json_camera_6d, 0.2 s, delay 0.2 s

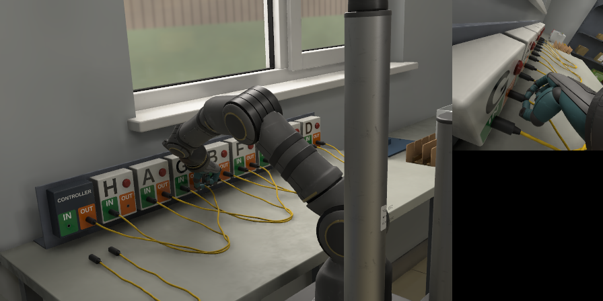R -58 102 1363, -19 81 56, 81 -19 55, 0, tips 12 31 90, 17 44 91, 6 37 53. Base. Camera 487, -6 -97 -25
{"arm": {"position": [-0.058, 0.102, 1.363], "rotation": [-0.553, -0.559, 0.617, 0.810, -0.189, 0.555], "gripper": 0.000, "thumb": [0.012, 0.031, 0.090], "index": [0.017, 0.044, 0.091], "middle": [0.006, 0.037, 0.053]}, "base": [0.000, 0.000, 0.000]}

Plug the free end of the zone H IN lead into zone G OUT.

{"arm": {"position": [-0.056, 0.096, 1.353], "rotation": [-0.559, -0.558, 0.613, 0.806, -0.190, 0.561], "gripper": 0.012, "thumb": [0.014, 0.021, 0.091], "index": [0.014, 0.058, 0.091], "middle": [0.006, 0.037, 0.062]}, "base": [0.001, 0.000, 0.000]}
